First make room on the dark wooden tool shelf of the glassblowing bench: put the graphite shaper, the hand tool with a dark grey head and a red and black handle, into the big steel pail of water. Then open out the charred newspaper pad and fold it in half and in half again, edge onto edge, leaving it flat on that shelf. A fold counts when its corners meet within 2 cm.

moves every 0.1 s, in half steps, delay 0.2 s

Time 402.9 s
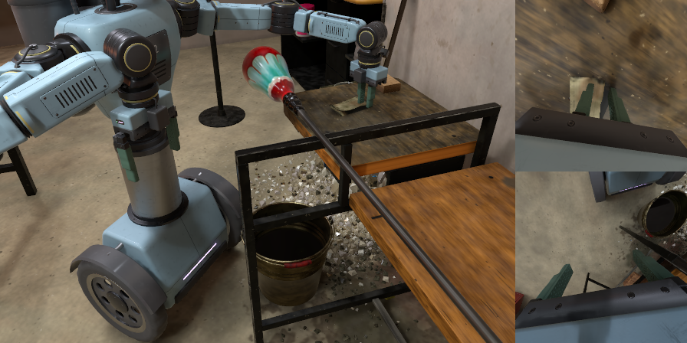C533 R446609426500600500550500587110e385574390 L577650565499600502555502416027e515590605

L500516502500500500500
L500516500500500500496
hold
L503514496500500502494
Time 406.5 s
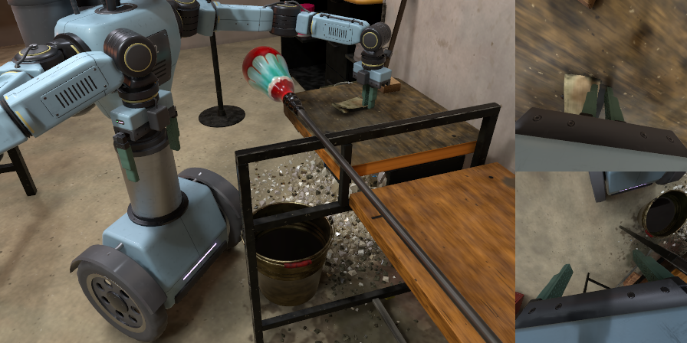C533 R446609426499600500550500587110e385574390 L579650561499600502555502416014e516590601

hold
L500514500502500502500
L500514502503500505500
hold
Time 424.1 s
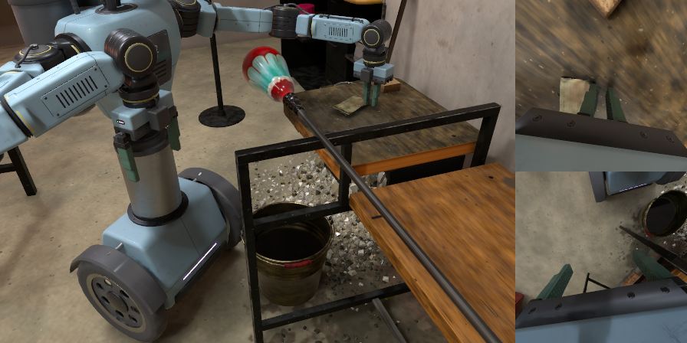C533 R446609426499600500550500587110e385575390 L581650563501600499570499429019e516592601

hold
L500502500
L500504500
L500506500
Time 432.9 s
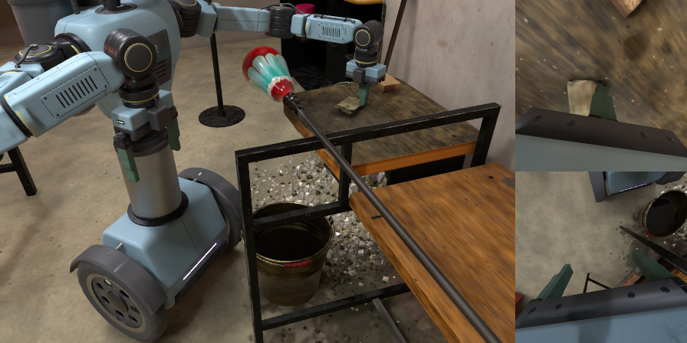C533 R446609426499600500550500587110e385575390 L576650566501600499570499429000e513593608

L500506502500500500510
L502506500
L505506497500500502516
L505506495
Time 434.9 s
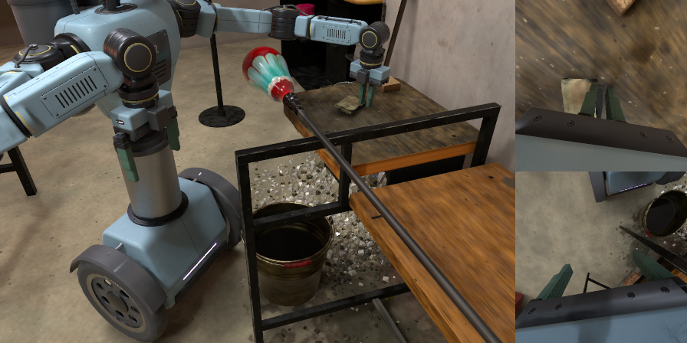C533 R446609426499600500550500587110e385575390 L577651565496600504570505429017e515593602

L496472501498498500500
L487470508498496498533
L482476512496492497500
L478484513497490495536
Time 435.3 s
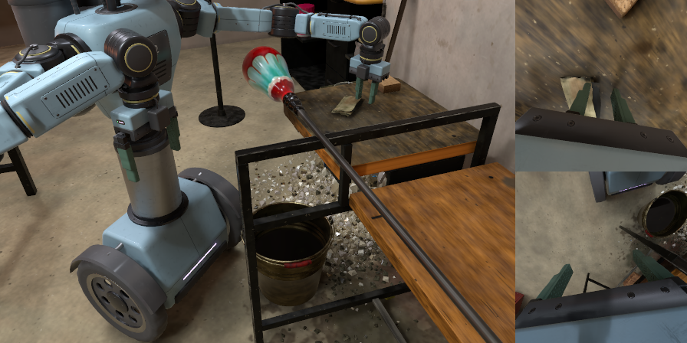C533 R446609426499600500550500587110e385575390 L576645566496600504572505430052e515592604

L478488513497490495500
L482490512496492497500
L489494507
L496498501500498500500
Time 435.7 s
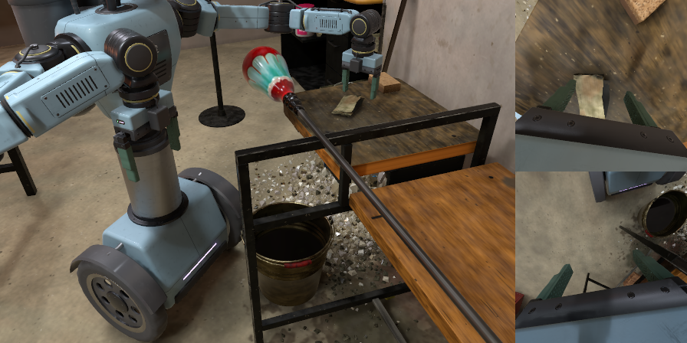C533 R446609426499600500550500587110e385575390 L572643568499600501576501435088e512591611

hold
hold
hold
L498502502500492500500
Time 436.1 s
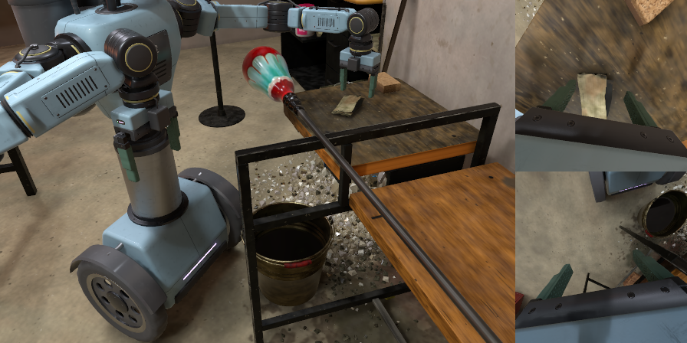C533 R446609426499600500550500587110e385575390 L571642568499600501577501436088e511591613

L494506503498484500497
L491506507498478500500
L491508507500474500500
L493516505500478500500
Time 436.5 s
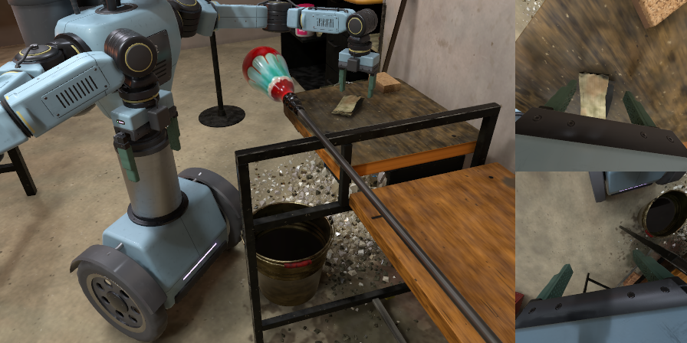C533 R446609426499600500550500587110e385575390 L569643569499600500583500444085e510591615

L495522503500486500500
L498526502
L500528502
L500518500
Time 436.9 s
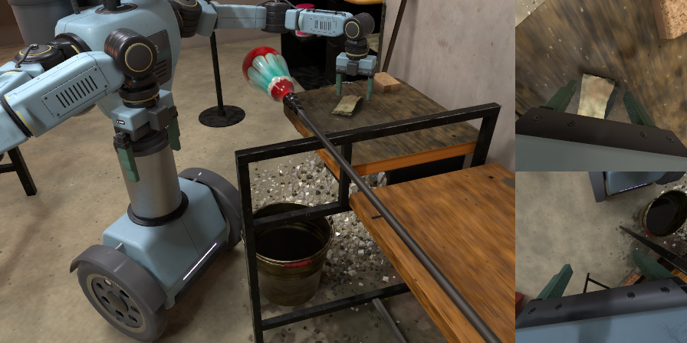C533 R446609426499600500550500587110e385575390 L568647570499600500589500455085e509592616

hold
hold
L500502500500500500491
hold
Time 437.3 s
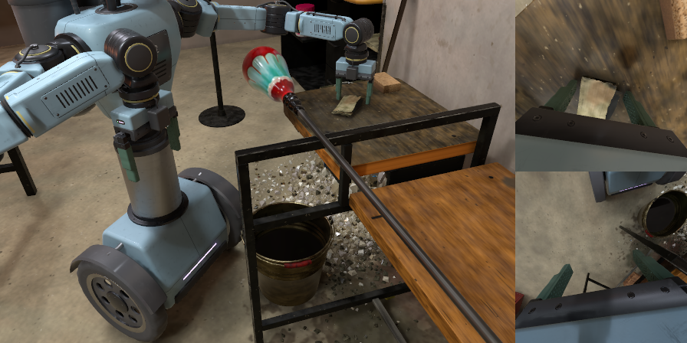C533 R446609426499600500550500587110e385575390 L568650570499600500589500454085e509593616

L500500500
hold
L500500500500500500494
L500500500
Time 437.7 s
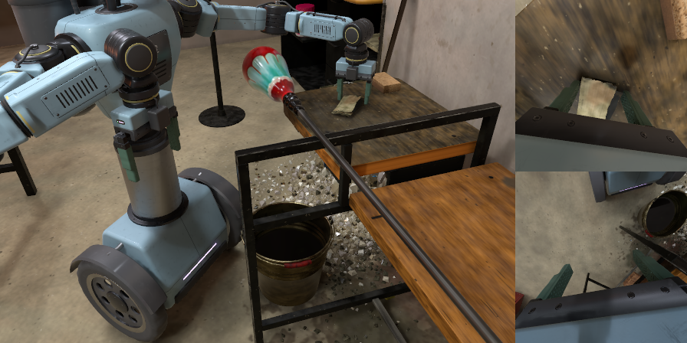C533 R446609426499600500550500587110e385575390 L568650570499600500589501455076e509593616

L500500500500500500495
hold
hold
hold
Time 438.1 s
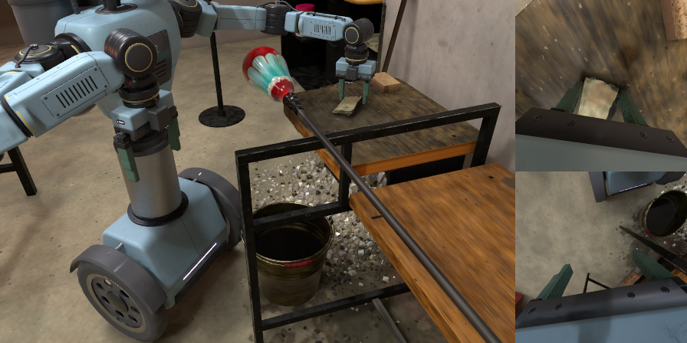C533 R446609426499600500550500587110e385575390 L568650570499600500589500455065e509593616

L500500500500500500495
hold
hold
hold
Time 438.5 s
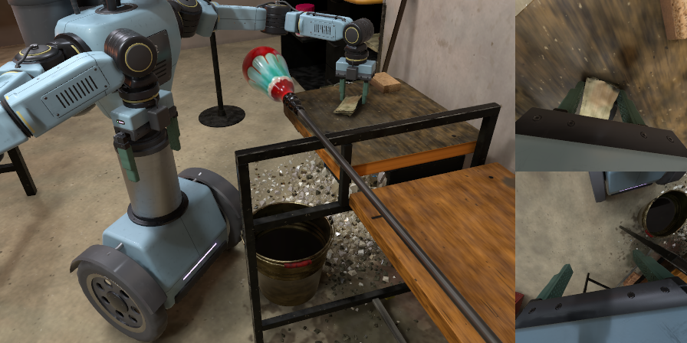C533 R446609426499600500550500587110e385575390 L568650570499600500589500455060e509593616

hold
hold
hold
hold
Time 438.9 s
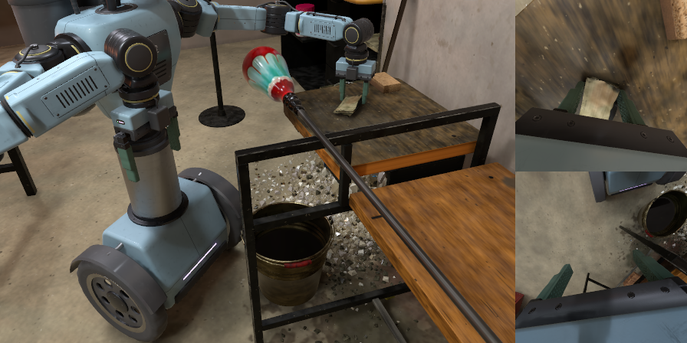C533 R446609426499600500550500587110e385575390 L568650570499600500589500455060e509593616

hold
hold
L500500500500500500516
hold
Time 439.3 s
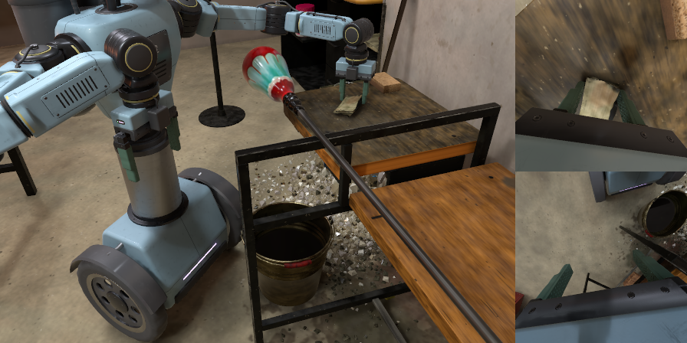C533 R446609426499600500550500587110e385575390 L568650570499600500589500455060e509593616

hold
hold
L500492500500500500510
L500480500
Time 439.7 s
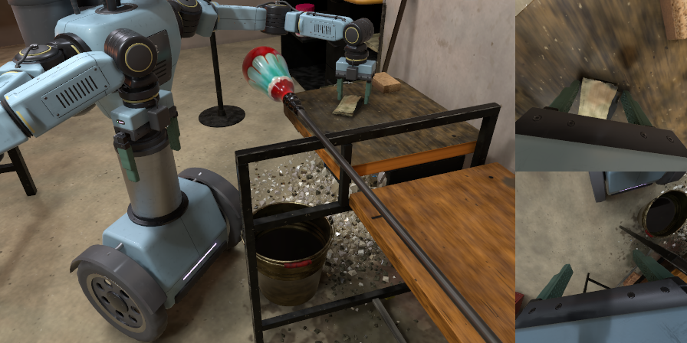C533 R446609426499600500550500587110e385575390 L568650570499600500589500455076e509593616

L498468498500500500511
L497464494
L495466491500500498503
L494474487
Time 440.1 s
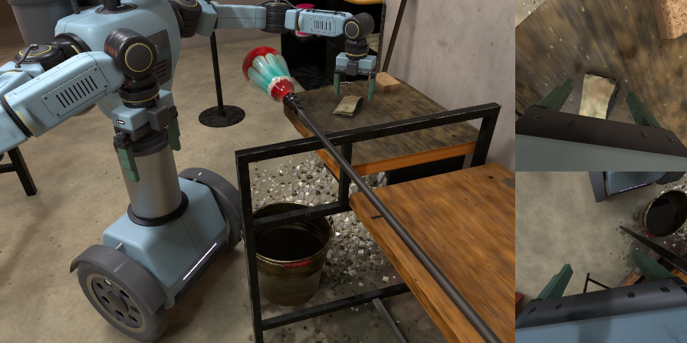C533 R446609426499600500550500587110e385575390 L568644569499600500589500454097e509591616

L495482489
hold
hold
hold
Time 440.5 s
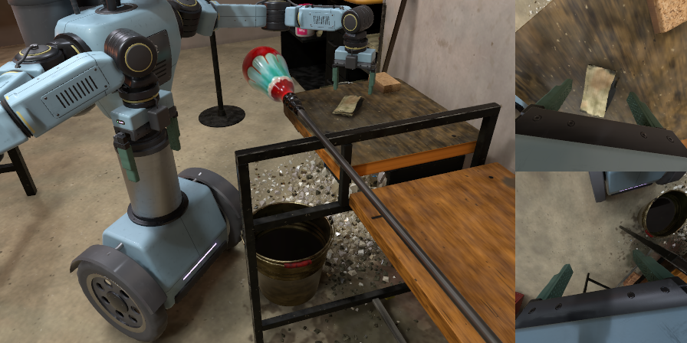C533 R446609426499600500550500587110e385575390 L567640567500600500589500455100e509590616

hold
L498500500
hold
L500500500
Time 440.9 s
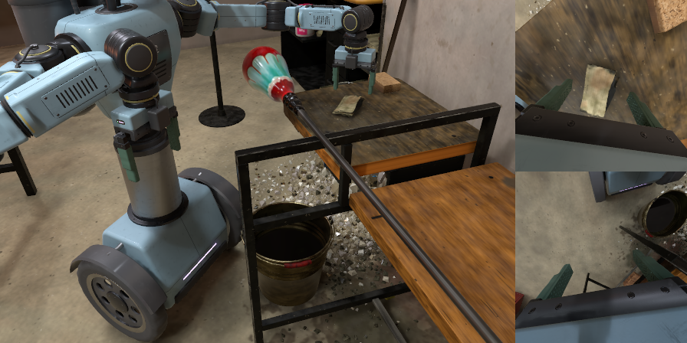C533 R446609426499600500550500587110e385575390 L567640567500600500589500454100e509590616

hold
L502490500
L502468502
L501442506500500500505
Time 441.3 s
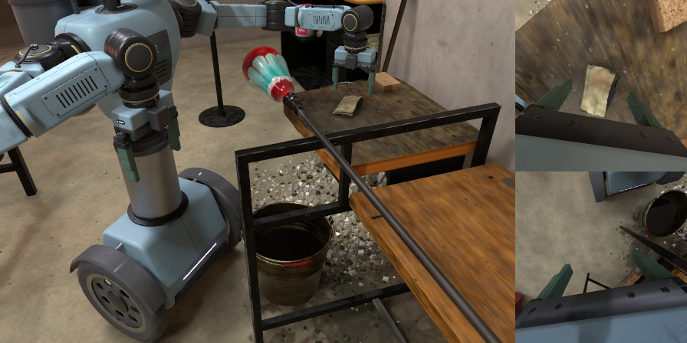C533 R446609426499600500550500587110e385575390 L567639567500600500589500455100e509590616

L505416509
L505402511500500500505e509460495
L505400509e507462493
L505416509
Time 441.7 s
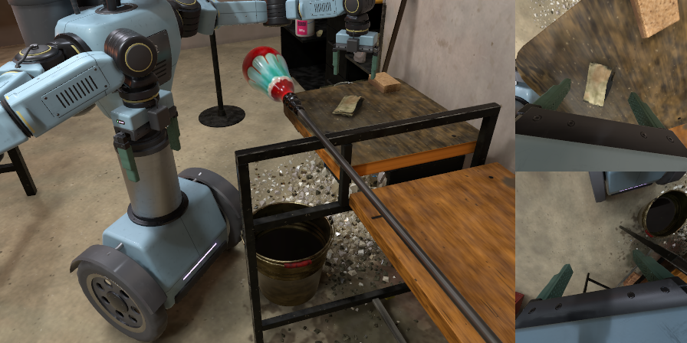C533 R446609426499600500550500587110e385575390 L568625569500600500589500454109e510587615

L503442506
L501466504500500500500
L500486502e500488502
hold
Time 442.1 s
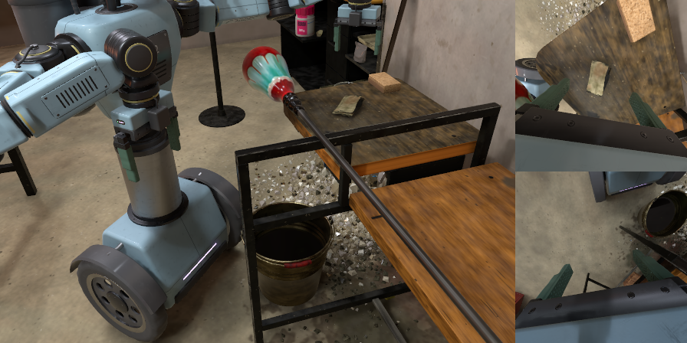C533 R446609426499600500550500587110e385575390 L569608571500600500589500454109e512580613

hold
hold
hold
hold
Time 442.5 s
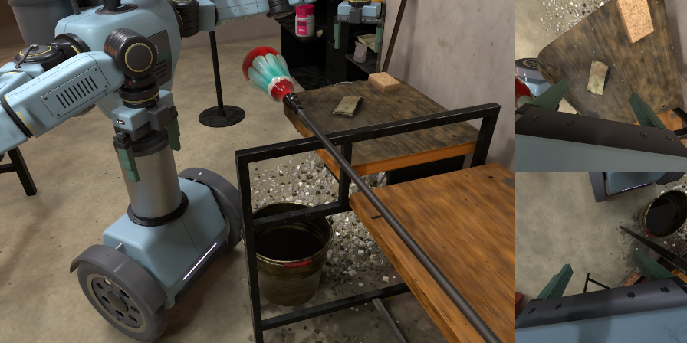C533 R446609426499600500550500587110e385575390 L569608571500600500589500455109e512578613

hold
hold
hold
hold
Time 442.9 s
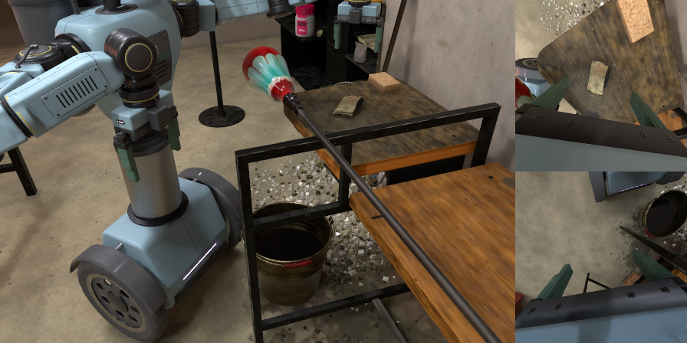C533 R446609426499600500550500587110e385575390 L569608571500600500589500455109e512578613

hold
hold
hold
hold
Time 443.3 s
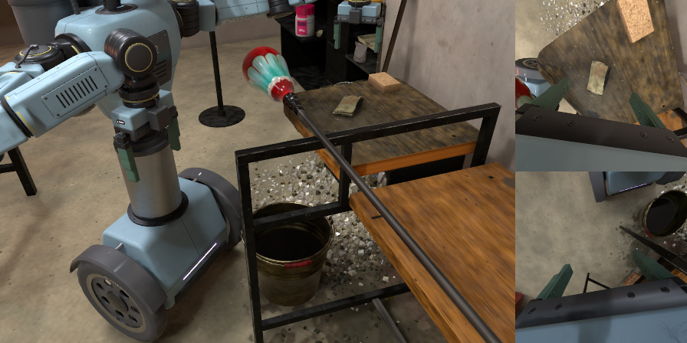C533 R446609426499600500550500587110e385575390 L569608571500600500589500455109e512578613

hold
hold
hold
hold
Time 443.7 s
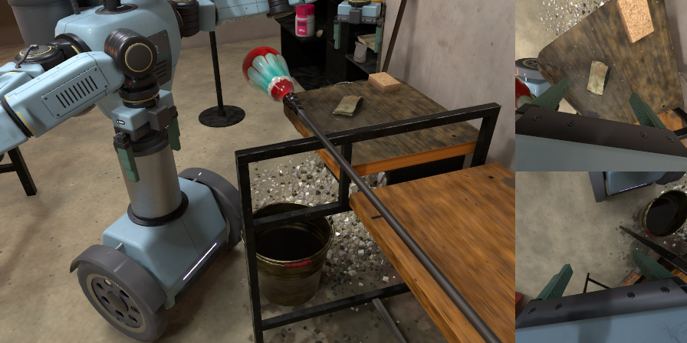C533 R446609426499600500550500587110e385575390 L569608571500600500589500455109e512578613

done
